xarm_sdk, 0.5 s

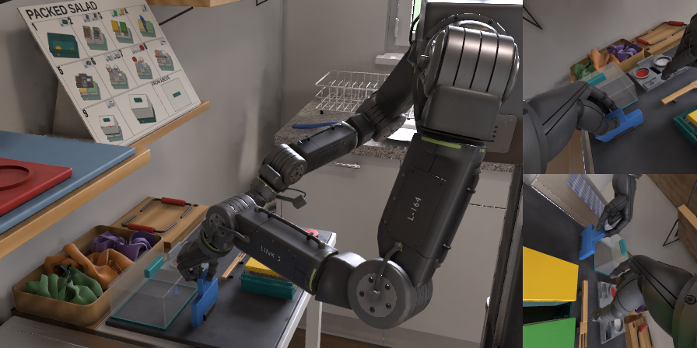R 468 -84 96, 25 -5 -97, 62 78 12, 44, tips 12 1 104, 13 77 105, 6 37 62, -8 34 55, -18 33 49. L 485 64 97, -8 -30 -95, -99 9 6, 7, tips 13 -30 104, 20 -49 105, 5 -50 105, -8 -34 50, -17 -33 46. Base. Camera 160 960 684, 22 -90 -37, -97 -23 1
right.set_servo_cartesian([468.0, -84.4, 95.8, 172.8, 13.2, 139.7])
right.set_gripper_position(461)
right.move_thumb(12.3, 0.8, 104.4)
right.move_index(12.7, 77.1, 105.5)
right.move_middle(5.6, 37.0, 62.3)
right.move_ring(-8.3, 33.8, 55.4)
right.move_little(-18.3, 33.3, 49.2)
left.set_servo_cartesian([485.2, 63.7, 96.6, 176.5, -17.7, -94.3])
left.set_gripper_position(75)
left.move_thumb(12.7, -29.6, 104.0)
left.move_index(20.3, -49.1, 105.1)
left.move_middle(5.0, -49.7, 104.9)
left.move_ring(-7.9, -33.8, 50.3)
left.move_little(-17.4, -32.9, 45.6)
base.move(0.0, 0.0, 0.0)

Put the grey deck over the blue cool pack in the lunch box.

right.set_servo_cartesian([524.4, -100.7, 88.4, 172.9, 4.2, 119.0])
right.move_thumb(12.3, 1.1, 104.5)
right.move_index(12.7, 77.3, 105.5)
right.move_middle(5.6, 36.9, 61.5)
right.move_ring(-8.3, 33.8, 55.9)
right.move_little(-18.3, 33.4, 49.1)
left.set_servo_cartesian([473.4, 46.5, 160.3, 176.6, -17.7, -104.0])
left.set_gripper_position(0)
left.move_thumb(14.6, -44.8, 98.8)
left.move_index(18.1, -41.5, 102.9)
left.move_middle(4.4, -42.1, 100.9)
left.move_ring(-8.8, -34.7, 47.2)
left.move_little(-17.5, -33.9, 43.6)
